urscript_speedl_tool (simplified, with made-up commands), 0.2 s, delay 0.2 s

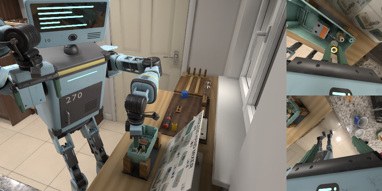R -334 343 546, 0 100 0, -66 0 -75, 110. L -20 612 637, 0 100 1, 0 1 -100, 19. Base. Camera 760, 1 50 87, 100 -2 0

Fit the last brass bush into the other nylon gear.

right: speedl(in_tool([0.000, 0.000, 0.000, 0.00, 0.00, 0.00]), a=5)
right: rq_move(0)
left: speedl(in_tool([0.000, 0.000, 0.024, 0.00, 0.00, 0.00]), a=5)
left: rq_move(255)
set_base([0.000, 0.000, 0.00])
